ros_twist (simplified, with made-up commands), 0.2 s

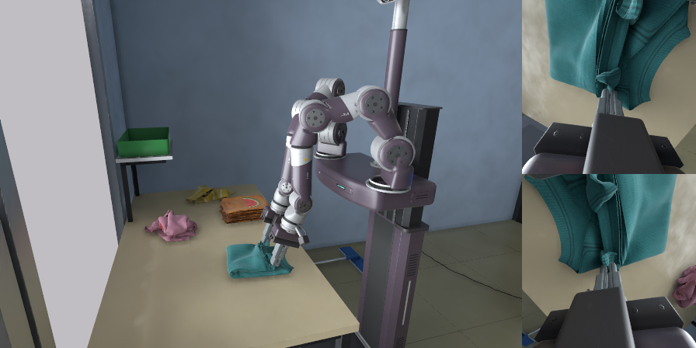R 376 -57 43, 37 -1 -93, 93 -4 37, 4. L 388 90 43, 37 -1 -93, -93 4 -37, 3. Base. Camera 688 967 639, -26 -92 -30, -96 27 0

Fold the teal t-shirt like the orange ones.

right_twist: {linear: {x: -0.014, y: 0.002, z: -0.022}, angular: {x: 0.01, y: 0.33, z: 0.00}}
right_gripper: {position: 0.019}
left_twist: {linear: {x: -0.031, y: 0.012, z: -0.022}, angular: {x: 0.01, y: 0.33, z: 0.00}}
left_gripper: {position: 0.018}
cmd_vel: {linear: {x: 0.000, y: 0.000}, angular: {z: 0.00}}
